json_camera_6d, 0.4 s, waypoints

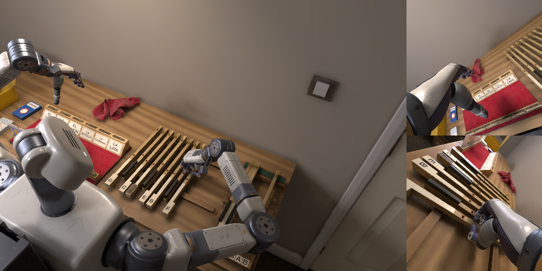R -47 154 1270, -8 71 70, -88 -37 28, 1, tips 17 34 106, 18 58 107, 6 43 70, -10 41 62, -22 40 56. L -474 -152 1119, -6 72 70, -46 60 -66, 96, tips 15 12 123, 21 -106 124, 4 -106 125, -13 -107 122, -28 -104 102. Base. Camera 1031, 6 -71 -70
{"right": {"position": [-0.047, 0.154, 1.270], "rotation": [-0.463, 0.598, -0.654, -0.883, -0.374, 0.283], "gripper": 0.001, "thumb": [0.017, 0.034, 0.106], "index": [0.018, 0.058, 0.107], "middle": [0.006, 0.043, 0.070], "ring": [-0.010, 0.041, 0.062], "little": [-0.022, 0.040, 0.056]}, "left": {"position": [-0.474, -0.152, 1.119], "rotation": [0.886, 0.360, -0.291, -0.459, 0.599, -0.656], "gripper": 0.096, "thumb": [0.015, 0.012, 0.123], "index": [0.021, -0.106, 0.124], "middle": [0.004, -0.106, 0.125], "ring": [-0.013, -0.107, 0.122], "little": [-0.028, -0.104, 0.102]}, "base": [0.000, 0.000, 0.000]}

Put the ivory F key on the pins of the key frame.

{"right": {"position": [-0.044, 0.121, 1.238], "rotation": [-0.463, 0.600, -0.653, -0.883, -0.375, 0.282], "gripper": 0.000, "thumb": [0.017, 0.036, 0.105], "index": [0.018, 0.056, 0.107], "middle": [0.006, 0.043, 0.069], "ring": [-0.010, 0.041, 0.061], "little": [-0.021, 0.040, 0.056]}, "left": {"position": [-0.475, -0.152, 1.118], "rotation": [0.886, 0.360, -0.292, -0.459, 0.599, -0.656], "gripper": 0.096, "thumb": [0.015, 0.012, 0.123], "index": [0.021, -0.106, 0.124], "middle": [0.004, -0.106, 0.125], "ring": [-0.013, -0.107, 0.122], "little": [-0.028, -0.104, 0.102]}, "base": [0.000, 0.000, 0.000]}
